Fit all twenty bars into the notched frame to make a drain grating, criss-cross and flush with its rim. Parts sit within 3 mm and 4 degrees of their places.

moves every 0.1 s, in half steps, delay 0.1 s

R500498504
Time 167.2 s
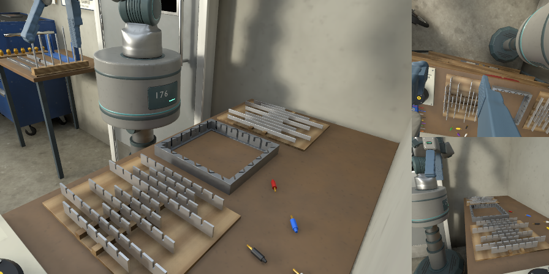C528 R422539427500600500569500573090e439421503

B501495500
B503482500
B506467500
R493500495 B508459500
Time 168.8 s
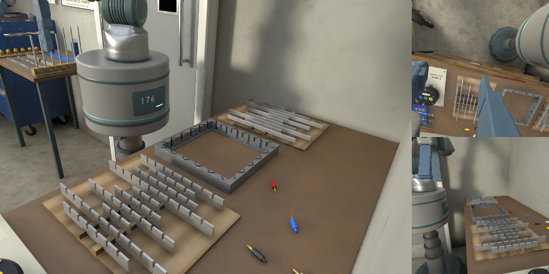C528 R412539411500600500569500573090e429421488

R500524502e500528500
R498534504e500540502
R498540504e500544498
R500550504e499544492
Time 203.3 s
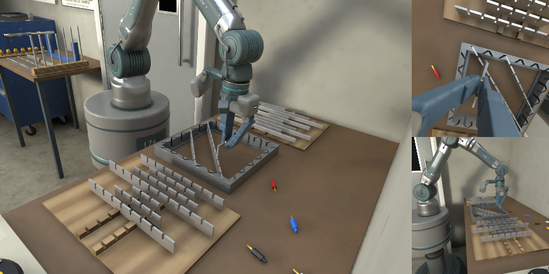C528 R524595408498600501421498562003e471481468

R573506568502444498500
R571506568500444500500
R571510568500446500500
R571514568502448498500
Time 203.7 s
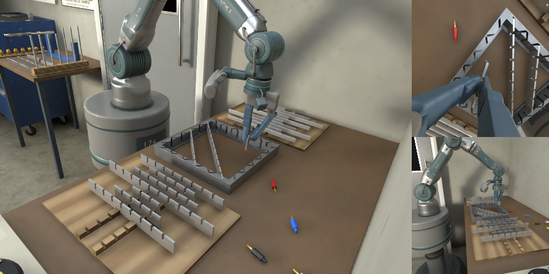C528 R540597422498600500403498524003e478482473

R566520563502450498500
R550526546500462500500
R530528531500476500500
R512518515
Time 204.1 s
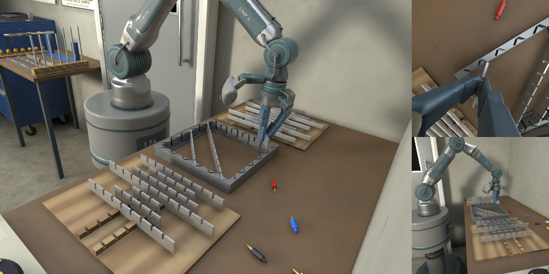C528 R554603434497600500401497490003e488486477

R500504504
hold
hold
hold
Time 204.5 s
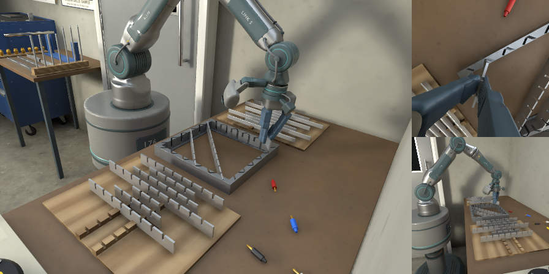C528 R554604435498600500401498490003e488487477

hold
R496496498
hold
R496498498
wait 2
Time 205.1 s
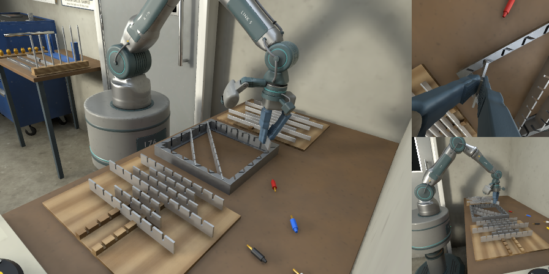C528 R554604434498600500401498490003e488487477

hold
R498498502500498498500
R500502504500498496500
R500504504
R498504504
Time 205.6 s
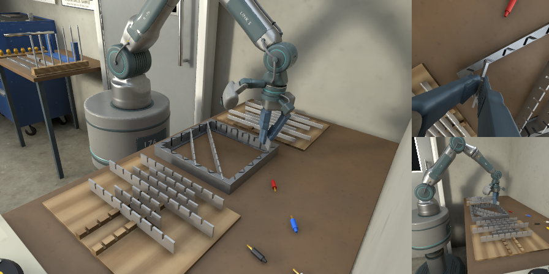C528 R554605435499600500401499489003e488486477

R498506502
R498506500
R498506500
R498506500
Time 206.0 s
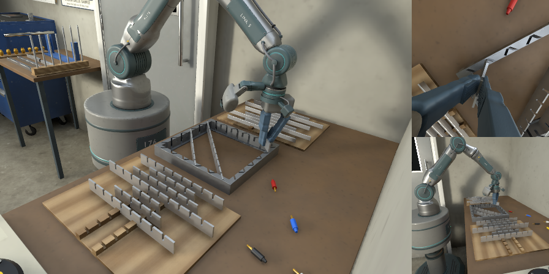C528 R554606435499600500401499489003e489487476

R498506500
R498508500
R498508500
R498508502
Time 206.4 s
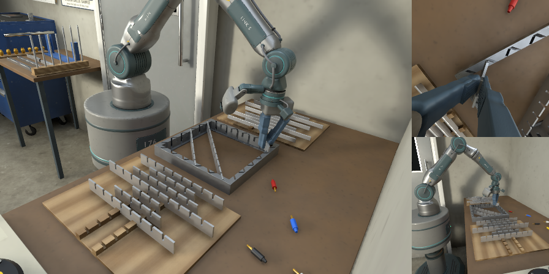C528 R554609435499600500401499489003e489488476

R498504502
R498502500
R498498500
hold
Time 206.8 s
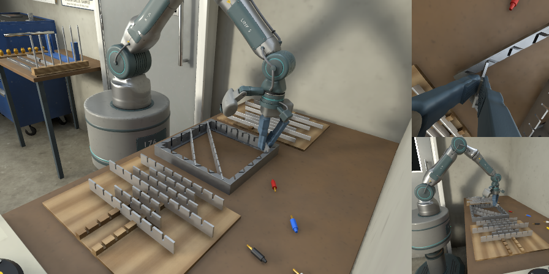C528 R554610435499600500401499489003e490488476

hold
R498498500500500500510
R498498500500500500505
hold
hold
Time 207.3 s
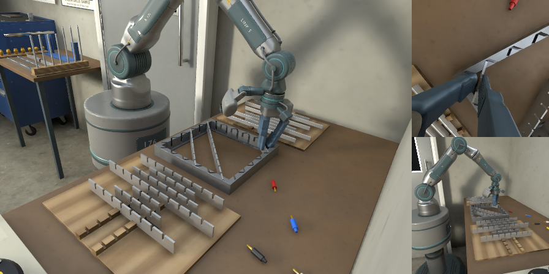C528 R554610435499600500401499489011e490488476

hold
hold
hold
hold
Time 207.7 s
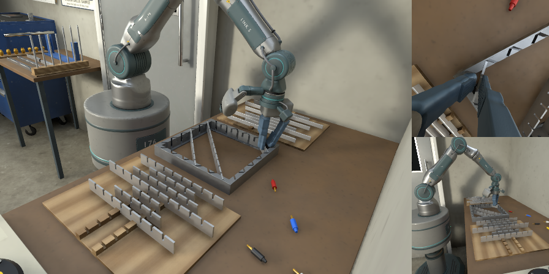C528 R554610435499600500401499489010e490488476

R496496500
R494492501
R494476499
R489462493500506498500
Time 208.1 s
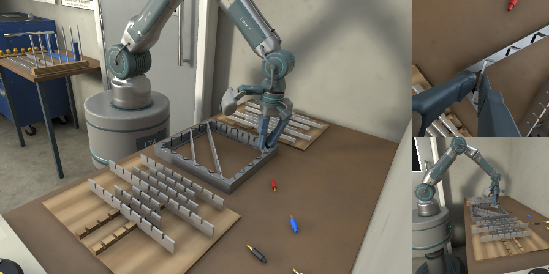C528 R554608435499600500401499489011e489487476

R471458477500520498500
R451464460500536500500
R437470445500548500500
R430476438500554500500
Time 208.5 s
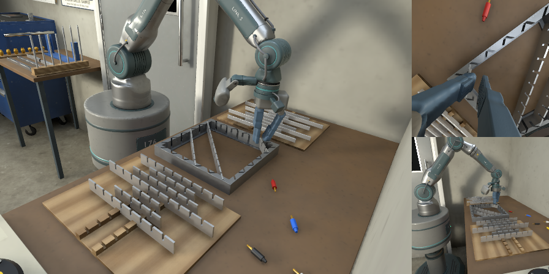C528 R545600427500600500401500513011e482483475

R428480436500556500500
R428484436500556502500
R428486436500556502500
R428488436498556500500
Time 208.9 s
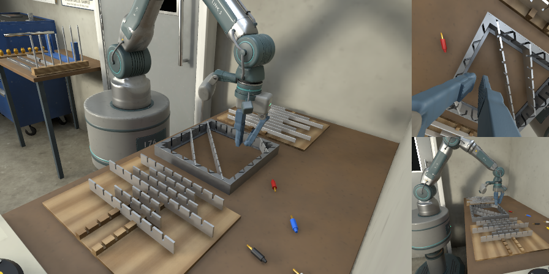C528 R531598415500600500412500548011e475481471

R428490438498556500500
R428492438498556500500
R428494436500556502500
R428494438500554502500
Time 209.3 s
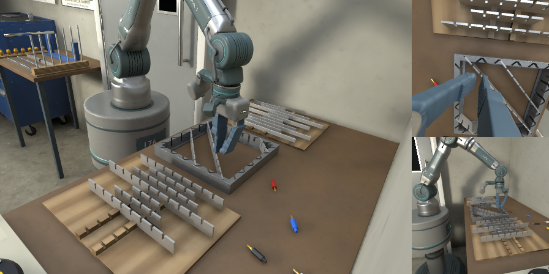C528 R516596401500600500440500580011e468481466

R430494438498554500500
R430494438498556500500
R428496438498556500500
R428500438498556502500
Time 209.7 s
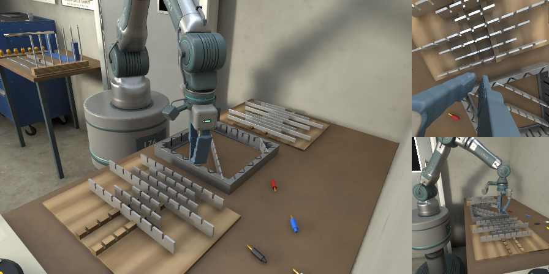C528 R500595387500600500477500597011e462482460

R428500438498556502500
R430502438498556500500
R430504438498554500500
R430506438498554502500
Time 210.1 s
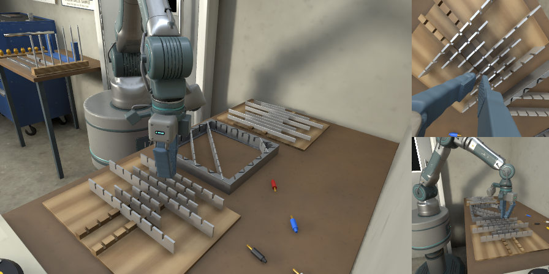C528 R483596372500600500524500597011e455486450

R430510440500554502500
R435516443498552500500
R451524458498540500500
R469526476498524500500
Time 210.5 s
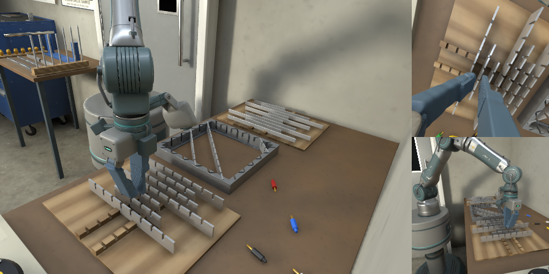C528 R470599360500600500556500583011e451491444

R487516492498510500500
R496504498
hold
hold
hold
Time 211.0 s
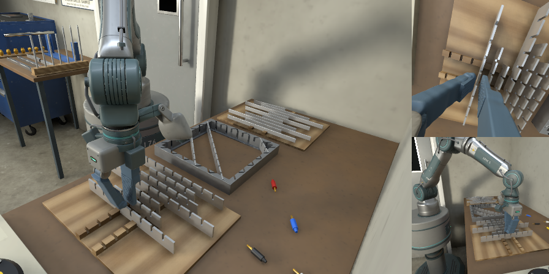C528 R468603358500600500562500579011e449494440

hold
R503496506
hold
hold
hold
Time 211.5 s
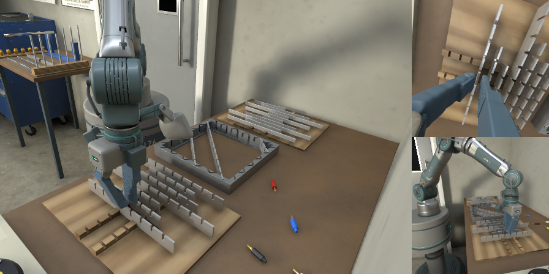C528 R468603358500600500561500579011e450494440

R498504502500502500500
R498510502
R498518502
R500522502
R500526504
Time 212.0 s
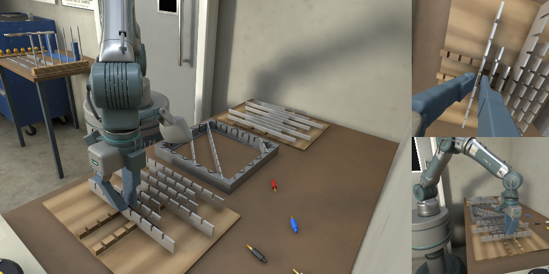C528 R468606358500600500562500578011e450495439

R498524502
R498516500
R498508498500500500500
R498502500
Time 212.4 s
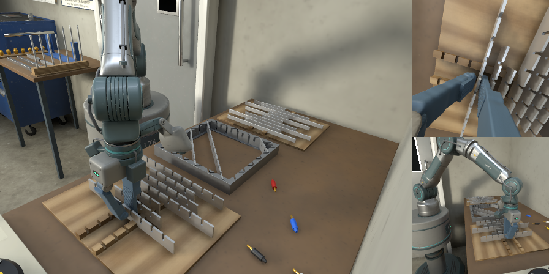C528 R468611358500600500562500578011e450497437

hold
hold
hold
R500496502500500500489
hold
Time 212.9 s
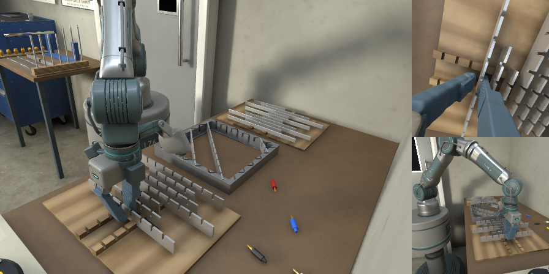C528 R467611358500600500562500578011e450497437

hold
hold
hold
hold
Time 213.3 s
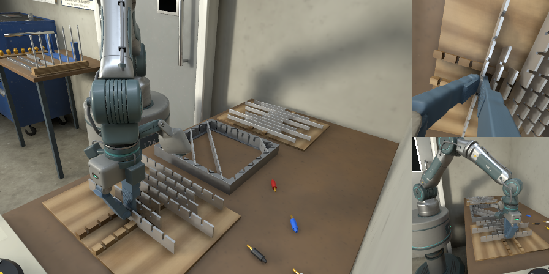C528 R467611358500600500562500578003e450497437

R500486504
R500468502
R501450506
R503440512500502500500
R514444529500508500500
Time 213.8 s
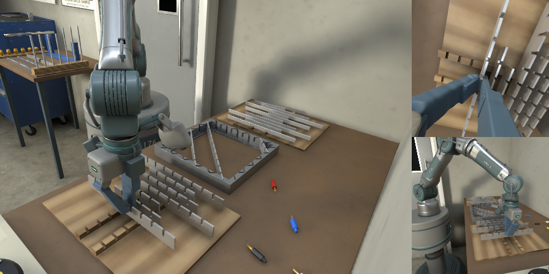C528 R467606358500600500562500578005e450495439

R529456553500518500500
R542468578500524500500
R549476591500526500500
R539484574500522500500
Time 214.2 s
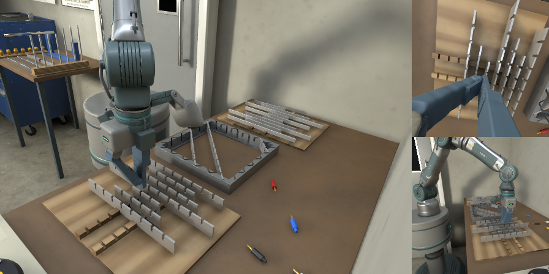C528 R473597368500600500571500571000e451487449

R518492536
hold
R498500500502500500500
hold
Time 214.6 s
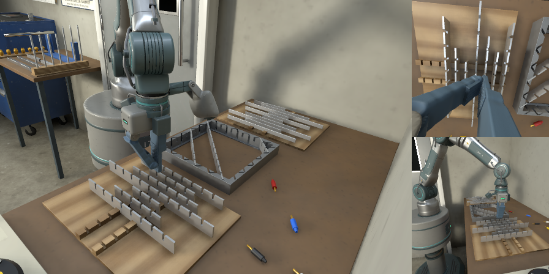C528 R478595377500600500577500563000e452482455

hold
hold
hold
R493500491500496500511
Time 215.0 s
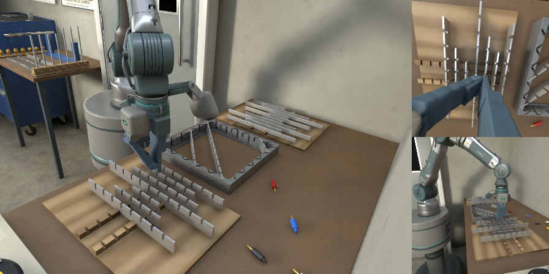C528 R478595377500600500577500563000e452483455

R485502478500492500500
R477506458500486500500
R471510445498482500500
R467516440500480500500
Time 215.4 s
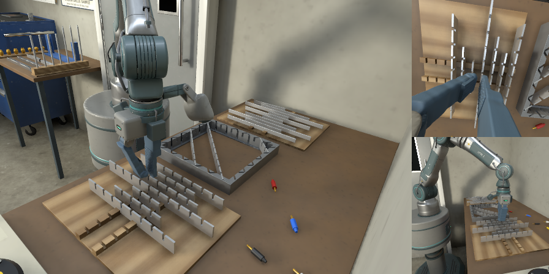C528 R475596372500600500573500568011e452485451

R467518444500480500500
R475522459498484498500
R485522478498492500500
R495512491498496500500
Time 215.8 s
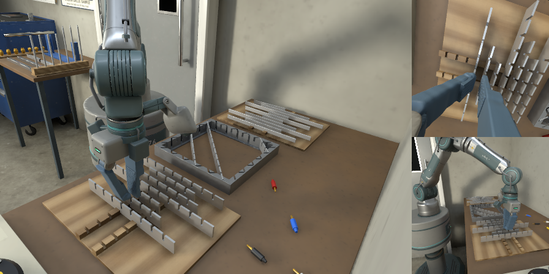C528 R468601359501600501563499578011e450493441

R500504498
hold
hold
hold
